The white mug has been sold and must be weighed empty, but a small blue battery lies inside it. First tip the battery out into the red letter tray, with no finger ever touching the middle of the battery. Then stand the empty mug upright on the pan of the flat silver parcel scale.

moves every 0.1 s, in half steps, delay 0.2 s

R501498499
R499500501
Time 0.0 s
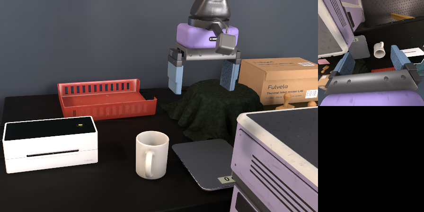C522 R521554404500600499405500468094e581419411

R493504505496502499500
R485508514490504496500
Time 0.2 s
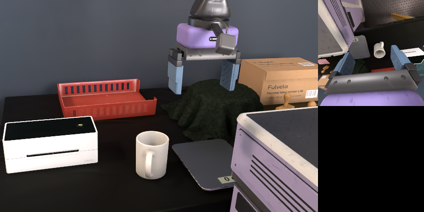C522 R521554404500600499405500468094e581419411

R476514524484508494500
R472520531477510493500
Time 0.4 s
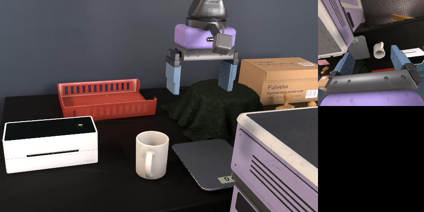C522 R520555405501600497405500469094e580419412

R467526537471512493500
R467528540468512493500
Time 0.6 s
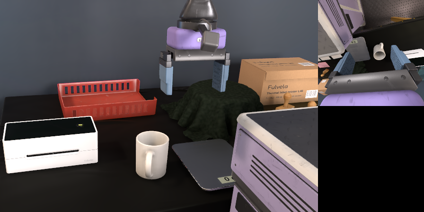C522 R516557409504599487404500473094e574422420

R471528541466512494500
R477526538466512494500
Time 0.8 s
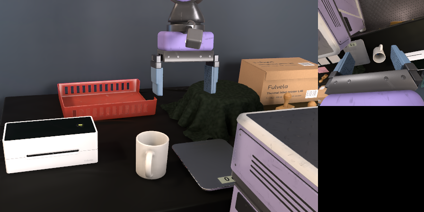C522 R513560412505598478403500476094e571424425

R481528539466514494500
R485528541466512494500
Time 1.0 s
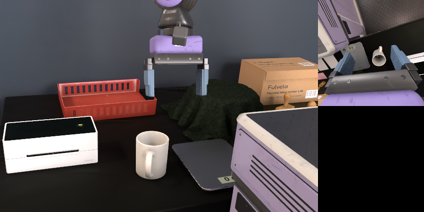C522 R510562417507594466402500481094e566428435

R489528546464512495500
R490526550466512496500
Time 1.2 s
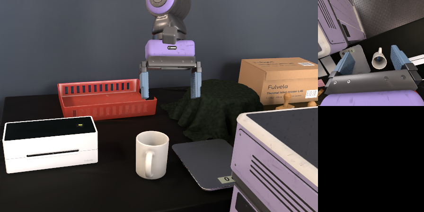C522 R507566421507588454401500486094e563433445

R489526554464510498500
R489528557466510499500
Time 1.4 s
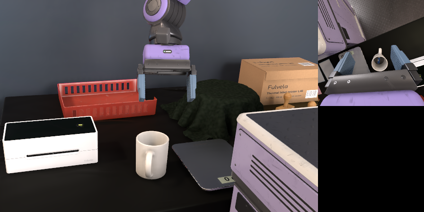C522 R506569426506581442401501490094e560439456

R491532561466510499500
R491532561465510501500
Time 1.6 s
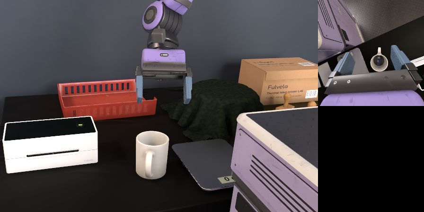C522 R504572433505573432400500494094e559445467

R491538564465510501500
R495544560465510501500
